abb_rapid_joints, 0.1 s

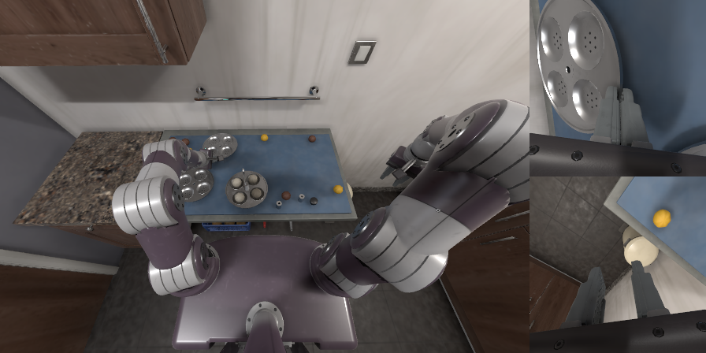R joints 42 3 22 103 0 47 -1, 332 -430 1133, 7 -6 -100, 66 75 0, 33. L joints 16 34 63 53 107 17 -38, 598 273 901, 63 -12 -77, -76 13 -64, 5. Torso joints 783. Base. Head 0 57. Camera 12 0 1645, 54 0 -84, 0 -100 0
T_ROB_R: MoveAbsJ [41.7,2.7,22.1,103.0,0.0,46.7,-0.7], vmax, fine, tool0;
T_ROB_R: g_MoveTo 32.6;
T_ROB_L: MoveAbsJ [15.6,33.5,62.6,52.6,107.2,17.3,-38.0], vmax, fine, tool0;
T_ROB_L: g_MoveTo 5.0;
Set_torso [783.1];
Set_base [0.0,0.0,0.0];
Set_head [0.1,57.4];

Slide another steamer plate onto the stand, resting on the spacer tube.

T_ROB_R: MoveAbsJ [41.8,2.6,22.1,103.0,0.0,46.6,-0.8], vmax, fine, tool0;
T_ROB_L: MoveAbsJ [15.8,32.1,62.5,53.8,106.7,17.5,-37.6], vmax, fine, tool0;
T_ROB_L: g_MoveTo 0.0;
Set_base [-0.1,-0.1,0.0];
Set_head [0.3,57.4];
